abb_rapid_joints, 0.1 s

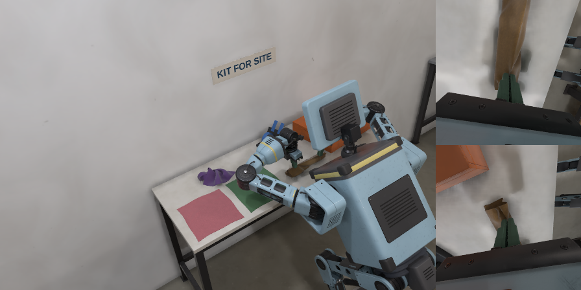R joints 141 33 -82 117 -72 92 -3, 435 -87 52, 0 12 -99, -100 2 1, 2. L joints 137 35 -77 117 -74 92 -7, 440 87 54, 0 -18 -98, -100 3 -1, 2. Torso joints 217. Base. Camera -668 1016 1213, 75 -34 -56, -49 -86 -13
T_ROB_R: MoveAbsJ [141.1,33.4,-81.6,116.8,-72.4,91.9,-3.3], vmax, fine, tool0;
T_ROB_R: g_MoveTo 1.5;
T_ROB_L: MoveAbsJ [137.0,34.9,-76.9,117.2,-74.3,92.4,-6.9], vmax, fine, tool0;
T_ROB_L: g_MoveTo 1.7;
Set_torso [217.5];
Set_base [0.0,0.0,0.0];

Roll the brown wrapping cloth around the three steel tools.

T_ROB_R: MoveAbsJ [141.2,33.5,-81.4,117.1,-72.2,92.0,-3.1], vmax, fine, tool0;
T_ROB_R: g_MoveTo 0.0;
T_ROB_L: MoveAbsJ [137.0,34.9,-76.8,117.4,-74.1,92.4,-6.6], vmax, fine, tool0;
T_ROB_L: g_MoveTo 0.0;
